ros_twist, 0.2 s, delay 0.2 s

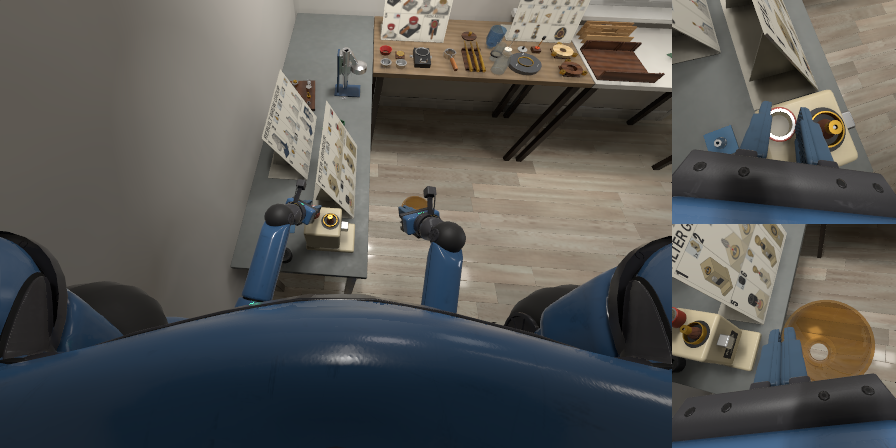R 450 -209 310, 68 19 -71, 27 -96 0, 4. L 509 84 228, 57 -32 -76, -51 -86 -2, 30. Base. Camera 90 0 988, 42 0 -91, 1 -100 0

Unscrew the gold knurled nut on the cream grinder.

right_twist: {linear: {x: 0.000, y: 0.000, z: 0.000}, angular: {x: 0.00, y: 0.00, z: 0.00}}
right_gripper: {position: 0.004}
left_twist: {linear: {x: -0.020, y: -0.031, z: 0.017}, angular: {x: 0.34, y: 0.35, z: -0.47}}
left_gripper: {position: 0.027}
cmd_vel: {linear: {x: 0.000, y: 0.000}, angular: {z: 0.00}}
